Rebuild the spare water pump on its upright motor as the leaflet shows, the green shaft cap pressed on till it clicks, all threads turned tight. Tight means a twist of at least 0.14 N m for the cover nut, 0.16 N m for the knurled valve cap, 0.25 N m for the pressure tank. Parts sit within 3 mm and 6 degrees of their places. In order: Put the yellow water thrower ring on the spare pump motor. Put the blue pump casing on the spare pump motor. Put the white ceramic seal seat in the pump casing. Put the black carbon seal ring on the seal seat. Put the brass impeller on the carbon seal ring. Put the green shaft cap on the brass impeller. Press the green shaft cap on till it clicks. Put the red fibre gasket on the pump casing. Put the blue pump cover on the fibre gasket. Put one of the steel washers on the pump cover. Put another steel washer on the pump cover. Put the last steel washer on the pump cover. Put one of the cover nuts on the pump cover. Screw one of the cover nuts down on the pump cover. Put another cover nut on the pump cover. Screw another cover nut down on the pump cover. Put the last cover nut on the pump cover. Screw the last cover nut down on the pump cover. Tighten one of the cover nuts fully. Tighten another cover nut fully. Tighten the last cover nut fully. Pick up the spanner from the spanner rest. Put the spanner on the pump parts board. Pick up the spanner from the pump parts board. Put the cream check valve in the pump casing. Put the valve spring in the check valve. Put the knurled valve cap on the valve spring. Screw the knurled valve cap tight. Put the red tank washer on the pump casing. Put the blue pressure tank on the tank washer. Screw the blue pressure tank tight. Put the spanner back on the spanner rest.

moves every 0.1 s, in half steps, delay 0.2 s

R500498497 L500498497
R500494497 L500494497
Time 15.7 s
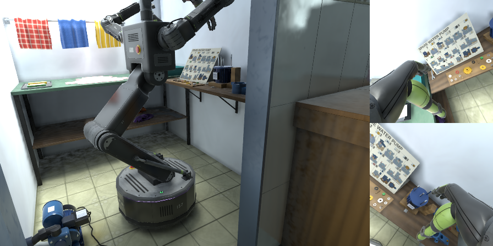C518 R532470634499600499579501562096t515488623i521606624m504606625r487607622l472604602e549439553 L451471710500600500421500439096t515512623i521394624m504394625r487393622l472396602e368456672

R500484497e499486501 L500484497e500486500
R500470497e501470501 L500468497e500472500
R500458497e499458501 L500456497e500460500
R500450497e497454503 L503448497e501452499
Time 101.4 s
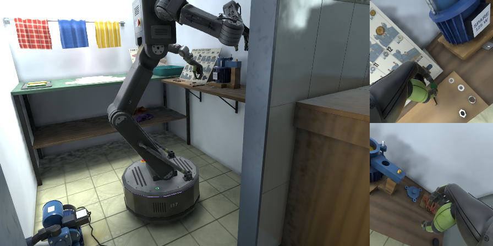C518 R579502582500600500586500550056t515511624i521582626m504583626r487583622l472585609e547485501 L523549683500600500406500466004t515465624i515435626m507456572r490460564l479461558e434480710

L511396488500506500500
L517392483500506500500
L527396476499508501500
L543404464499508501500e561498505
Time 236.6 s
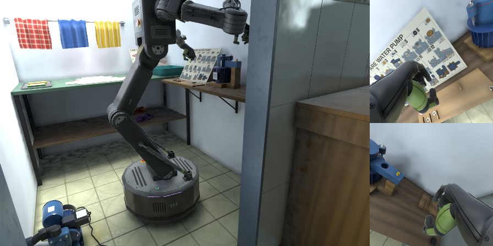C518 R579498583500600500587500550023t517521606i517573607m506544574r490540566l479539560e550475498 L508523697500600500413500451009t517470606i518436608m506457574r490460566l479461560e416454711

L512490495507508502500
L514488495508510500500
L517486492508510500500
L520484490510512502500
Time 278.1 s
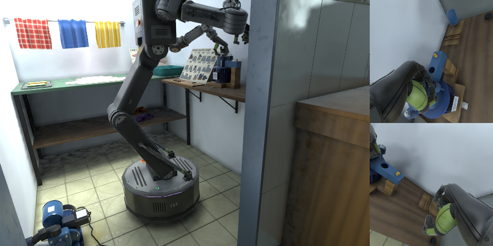C518 R579498582500600500587500550023t517521606i517573607m506544574r490540566l479539560e550474498 L561514642499600501410499544001t518465606i518442607m506457569r491460561l479460555e481489695

L500500500497608500500
L500500500497614500500t500495498i501506497m500500498r500499498l500500498
L499498499497590500500t500497499i501503499m500500499r500500499l500500499
L499498501499546501500t500501500i500500501m500500501r500500501l500500501
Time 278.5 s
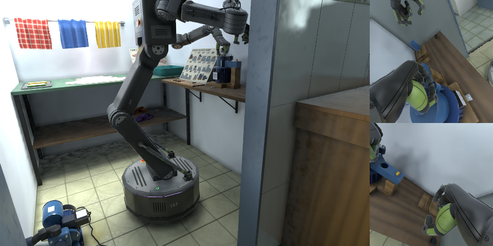C518 R579498582500600500587500550023t517521606i517573607m506544574r490540566l479539560e550474498 L561515642500600501466499594001t518465605i518442607m506457565r490460558l479460553e491484690

L497498503499484501500t500502500i500498500
L497500503501426501500t499504500i499496500
L496500504500398500500
L494498503500394500500t500502500i500496500m500500502r500500501l501500501
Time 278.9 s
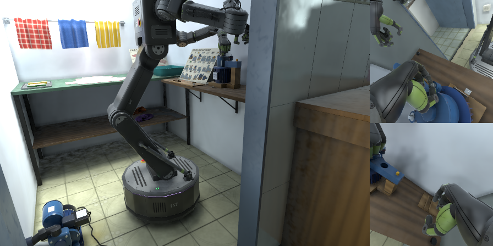C518 R580498582500600500587500550023t517521606i517573607m506544574r490540566l479539560e550474498 L562515642499600501471499596004t518468606i518440607m506457566r490460559l478460554e490484691

L494498503500396500500t500501500i500498500m500500503r500500502l501501502e459520518
L496498501501398499500m500500505r500500504l501501503
L497498500501396499500m500500505r500500504l500501504
L496498498500390500500m500500504r500500504
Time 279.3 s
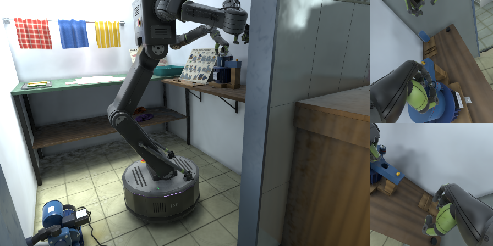C518 R579498582500600500587500550023t517521606i517573607m506544574r490540566l479539560e550474498 L561515643499600500418499557008t518470606i518436607m506457568r490460560l479460555e480489695

L496498498500384500500t499495501i500504501m500500503r500500503l500500503
L496498498501382499500
L496498498503388500500t500496500i501505500
L496498498503426500500t500498500i500503500
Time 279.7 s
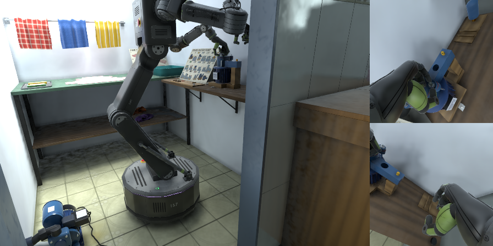C518 R579498582500600500587500550023t517521606i517573607m506544574r490540566l479539560e550474498 L561514643500600499402500479006t517468606i518438608m506457573r490460565l479461559e486494687

L497498500503478500500i500501500
L499500501501542501500t500500498i500503498l500500499
L500500503500592503500t501497497i501506496m500500497r500499498l500500497
L498500504500614503500t501493496i502509496r500500497l501500497
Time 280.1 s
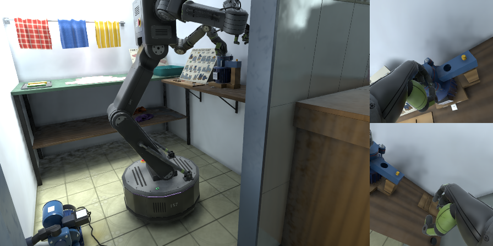C518 R580498582500600500587500550023t517521606i517573607m506544574r490540566l479539560e550474498 L561514642501600500417501444002t517466607i518440609m506457574r490460566l479461560e490495683

L499498501499618501500m500500497
L499498499497614500500m500500497r500500497l501499497e471466542
L497498497497608500500m500500497r500500497
L499498499497604500500t500497499i500505498m500500497
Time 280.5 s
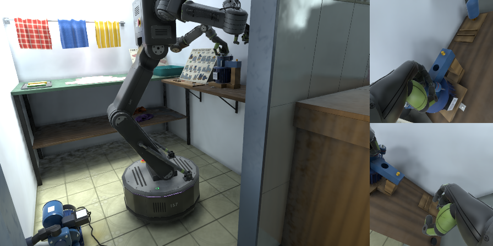C518 R580498583500600500587500550023t517521606i517573607m506544574r490540566l479539560e550474498 L561515643499600501402499522000t518463604i519444607m506457571r490460563l479461557e481489695

L499498499497604500500t500498499i500504498m500500497r500500497l500500498
L497498500497606500500t500499499i500503499m500500497l500500498
L497500500497614500500t500499500i500502500m500499498r500499498l500499498
L497500500497596500500t500499500m500499500r499498500l500499500
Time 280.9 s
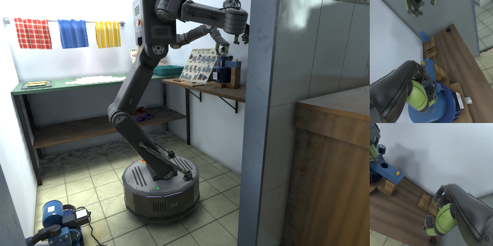C518 R579498582500600500587500550023t517521606i517573607m506544574r490540566l479539560e550474498 L561515642500600501445499583000t518464605i519443607m506457567r490460559l479460554e486484694

L497500500497552500500t500499500m500500502r499499501l500500501
L496500501t499499499i500502499m500500503r500500502l500501502
Lt499499499m500500503r500500503l500501503
Li500502499m500500503
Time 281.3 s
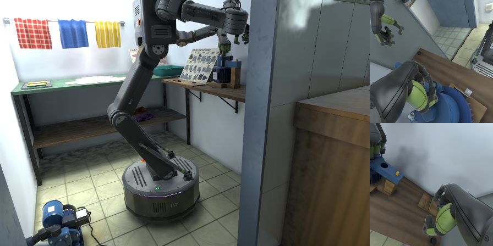C518 R580498582500600500587500550023t517521606i517573607m506544574r490540566l479539560e550474498 L562514642501600500495500600002t518466606i518442608m506456567r490459560l479460554e494482688

Lt500498499i501503499r500500502
Lt500496498i501505498m500500501r500500499
L496500501500502500500t500498499i500503499m500500499r500500499
L496500501500504500500t500499500i499500500m500500499
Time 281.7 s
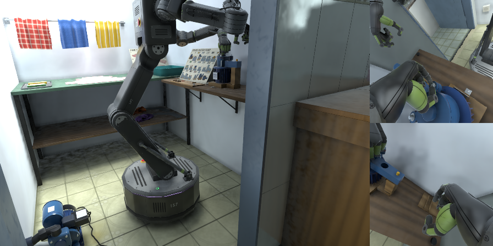C518 R579498582500600500587500550023t517521606i517573607m506544574r490540566l479539560e550474498 L562514642500600500495500600002t518466606i518442608m507456570r490459562l479460556e494482688

L496500501501482501500t500502500i500498500
L496502504501434501500t500505501i500496500
L496500504501398499500t500505500i499495500
L494498503500390497500t500503500i499496500m500500501r500500501e439532531
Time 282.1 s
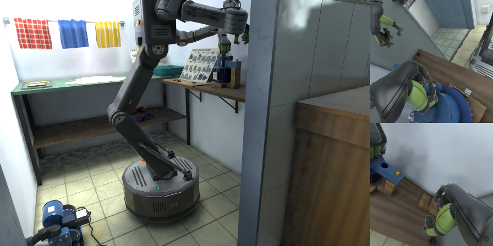C518 R580498582500600500587500550023t517521606i517573607m506544574r490540566l479539560e550474498 L562515642499600501485499599003t518467606i518441608m507456569r490459561l479460556e490483691

L496498501500392497500m500500502r500500502l500500501e454542509
L496498501499392499500m500500503r500500503
L497498500500390500500i500499501l501500502
L497500500501388499500m500500502e515530468
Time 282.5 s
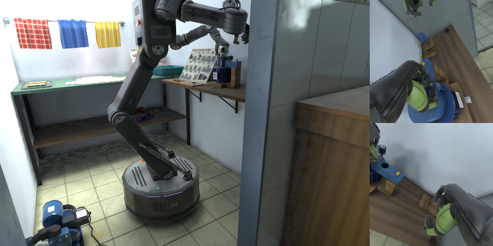C518 R579498582500600500587500550023t517521606i517573607m506544574r490540566l479539560e550474498 L561515643500600500419500558009t518471606i518436607m507457570r490459562l478460557e480490694

L496498498501384499500t500495500i501505500m500500503r500501502l501501502
L496496498501382499500
L496496498503388500500i500501499
L496498498503428500500i499498500
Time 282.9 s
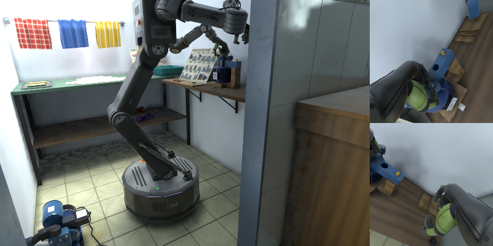C518 R580498582500600500587500550023t517521606i517573607m506544574r490540566l479539560e550474498 L561515643500600499402500479007t518469606i518437608m507457573r490460565l479461559e486496685

L496498498503478500500t500503500i500501500
L499498501501542501500t500500499i501505499m500500499r500499499l500500499
L500500503499592501500t500497498i501508497m500500497r500500497l500500498
L498500504499614501500t500494497i501508496l501500497e445474573
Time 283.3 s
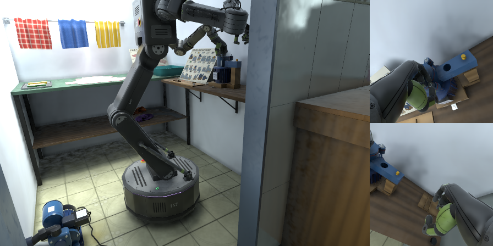C518 R580498582500600500587500550023t517521606i517573607m506544574r490540566l479539560e550474498 L560515642500600500417500444005t518468606i518439608m507457574r490460566l479461559e489497681

L499498501499618501500t500493497i501507497m500500497r500500497
L499498499497614500500m500500497r500500497l501499497
L500498497496608498500m500500497r500500497e488464532
L499498499497606500500m500500497r500500497l500500498
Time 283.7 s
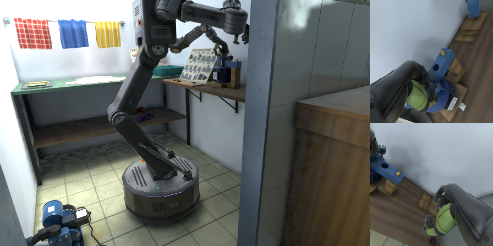C518 R579498583500600500587500550023t517521606i517573607m506544574r490540566l479539560e550474498 L561515643499600501402499521001t518466605i519442606m507456571r490460562l479461556e481491693

L497498497497604500500i501507498m500500497r500500497l500500498
L497500497497608500500m500500497l500500498
L497500497497614500500
L497500497497598500500t501497499i501504499
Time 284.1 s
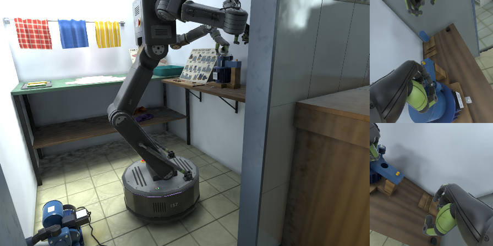C518 R580498582500600500587500550023t517521606i517573607m506544574r490540566l479539560e550474498 L562515642499600501444499583001t518465605i518442607m507456567r491460559l479461553e486485693

L496500498497556500500t500499500i500501500m500500501r500500501l500500501
L496500501500496500500t500502500i500498500m500500502
L494500503501436499500t499504501i499496500
L496500504501398499500t500504500
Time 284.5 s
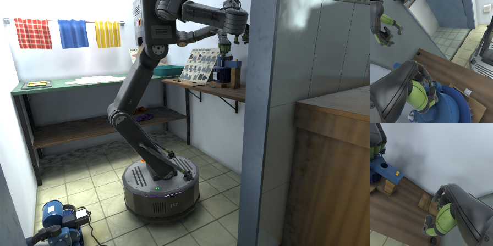C518 R580498582500600500587500550023t517521606i517573607m506544574r490540566l479539560e550474498 L562515642499600500495500600002t518466606i518441607m507456566r491460559l479460553e494482688

L496500504500388500500i499497500e437528532
L496498501499392499500t500501499i500498500r500500501l501500501
L496498501500394497500i500498500m500500501
L497498500501396499500m500500503r500500503l501500502e493526490
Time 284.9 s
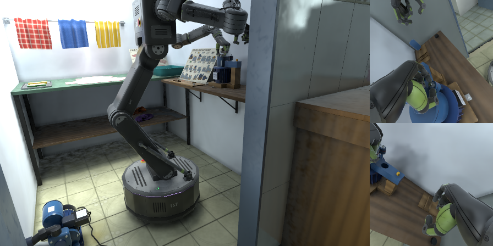C518 R579498582500600500587500550023t517521606i517573607m506544574r490540566l479539560e550474498 L561515643499600500431499573008t518470606i518438607m507456568r491460559l478460554e481488695

L496498498500392500500t500500501i500499501m500500504r499500504l500500503
L496498498500386500500t500496501i500504501m499500506r499499505l500500505
L497498500501382499500i500504501
L496498498503386500500t500496500i500505500
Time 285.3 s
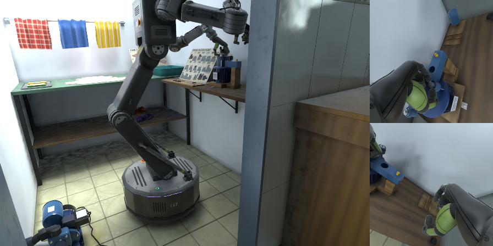C518 R579498582500600500587500550023t517521606i517573607m506544574r490540566l479539560e550474498 L561515643500600499400500503009t517470606i518436607m507457571r490461563l479461557e483493690

L496498498503422500500t500497500i500503500r500500501
L496500498t500500499i500502499
L499500501501534501500t501497498i501504498m500500497r500500498l500500498
L499500501500588503500t501494496i502507496r500500497
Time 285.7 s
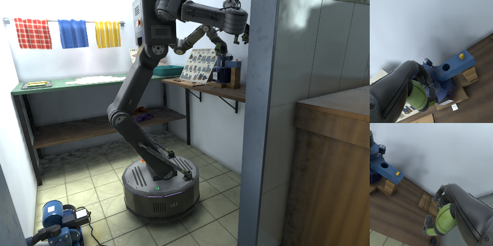C518 R580498582500600500587500550023t517521606i517573607m506544574r490540566l479539560e550474498 L561515642501600500420500440003t517466607i518441608m506457574r490460566l479461560e491496680

L497500503499614501500t501493497i501507497m500500497l501500497
L499500501499620501500i501507497m500500497r500500497
L499500499500614500500m500500497r500500497l501499498e470462548
L499500499499608499500t500493497m500500497l500500498
